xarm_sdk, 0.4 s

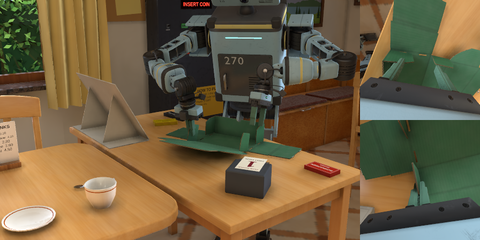R 512 -132 53, -20 6 -98, 25 97 0, 2. L 456 130 103, 26 -7 -96, 94 -24 26, 77. Base. Camera 2043 401 541, -90 -34 -26, -35 94 -1
right.set_servo_cartesian([511.8, -132.2, 52.5, 179.7, -11.7, 165.7])
right.set_gripper_position(16)
left.set_servo_cartesian([455.6, 130.2, 102.9, 164.7, 0.2, 75.8])
left.set_gripper_position(594)
base.move(0.0, 0.0, 0.0)

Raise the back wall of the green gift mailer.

right.set_servo_cartesian([494.0, -128.4, 63.8, 180.0, 9.2, 165.7])
right.set_gripper_position(1)
left.set_servo_cartesian([454.3, 131.1, 97.9, 164.5, 0.1, 75.8])
left.set_gripper_position(600)
